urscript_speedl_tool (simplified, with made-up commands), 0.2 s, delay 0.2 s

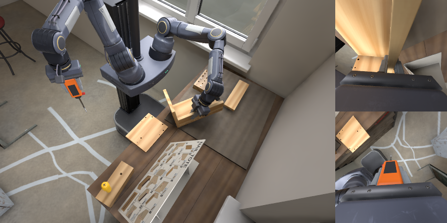R -330 614 481, 0 100 0, -93 0 -38, 42. L 217 864 527, -29 95 -11, 32 -1 -95, 16. Base. Camera 970, 8 84 53, 100 -9 0

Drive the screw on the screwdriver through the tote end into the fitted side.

right: speedl(in_tool([0.000, 0.000, 0.000, 0.00, 0.00, 0.00]), a=5)
right: rq_move(181)
left: speedl(in_tool([0.052, -0.001, 0.026, 0.00, -0.41, 0.02]), a=5)
left: rq_move(254)
set_base([0.000, 0.000, 0.00])
